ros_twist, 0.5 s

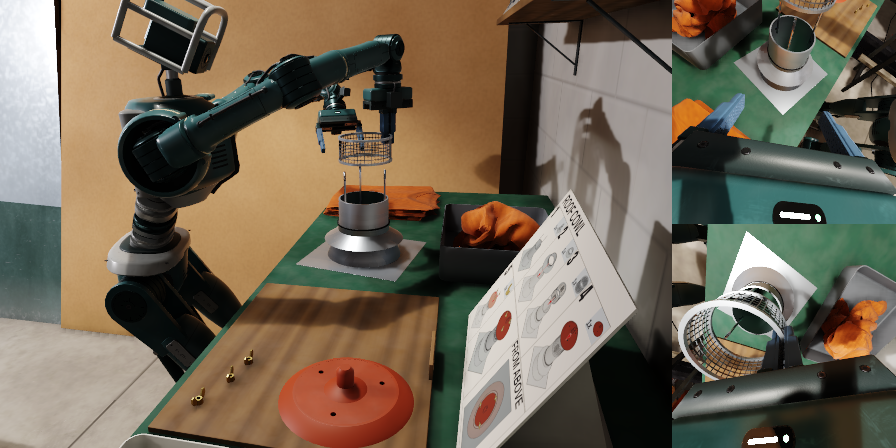R 541 -41 1110, 0 -1 -100, 95 32 0, 4. L 441 173 1056, 11 -71 -69, -99 -15 1, 104. Base. Camera 362 -1237 1311, 4 94 -33, 100 -5 -3

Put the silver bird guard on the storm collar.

right_twist: {linear: {x: -0.008, y: -0.003, z: -0.016}, angular: {x: 0.00, y: 0.00, z: 0.00}}
right_gripper: {position: 0.000}
left_twist: {linear: {x: 0.000, y: 0.000, z: 0.000}, angular: {x: 0.00, y: 0.00, z: 0.00}}
left_gripper: {position: 0.104}
cmd_vel: {linear: {x: 0.000, y: 0.000}, angular: {z: 0.000}}
